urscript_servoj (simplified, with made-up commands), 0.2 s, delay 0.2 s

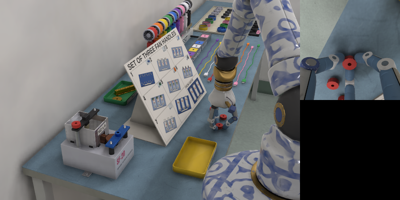R joints 49 51 2 100 -3 30 -61, 374 -354 15, -1 0 -100, 97 26 -1, 22, tips 0 -20 146, 16 9 146, -16 9 146. Torso joints 589. Base. Camera -33 666 714, 50 -72 -49, -82 -57 0
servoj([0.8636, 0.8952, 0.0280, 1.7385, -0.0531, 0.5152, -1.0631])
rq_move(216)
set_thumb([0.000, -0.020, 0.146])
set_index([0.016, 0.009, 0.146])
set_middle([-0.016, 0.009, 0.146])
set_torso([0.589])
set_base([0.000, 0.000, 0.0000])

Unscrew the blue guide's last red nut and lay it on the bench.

servoj([0.8624, 0.8554, 0.0262, 1.7498, -0.0464, 0.5437, -1.0517])
rq_move(205)
set_thumb([0.000, -0.022, 0.146])
set_index([0.018, 0.010, 0.147])
set_middle([-0.019, 0.010, 0.146])
set_base([0.000, 0.000, 0.0002])
